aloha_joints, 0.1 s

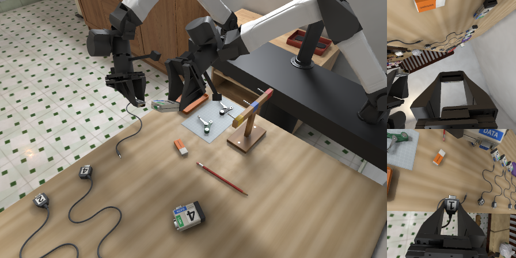R joints -3 44 77 39 58 78, 570 -203 112, 32 51 -79, 89 13 44, 30. L joints 52 45 79 -7 147 3, 525 -68 163, 96 12 -25, -4 95 32, 49. Camera 835 342 636, -45 -49 -75, -74 67 0
[0.908, 0.788, 1.378, -0.131, 2.557, 0.059, 0.66, -0.059, 0.764, 1.337, 0.686, 1.011, 1.359, 0.40]

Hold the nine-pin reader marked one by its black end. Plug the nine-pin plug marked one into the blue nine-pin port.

[0.918, 0.866, 1.340, -0.204, 2.581, 0.023, 0.60, -0.080, 0.747, 1.390, 0.571, 0.918, 1.472, 0.34]
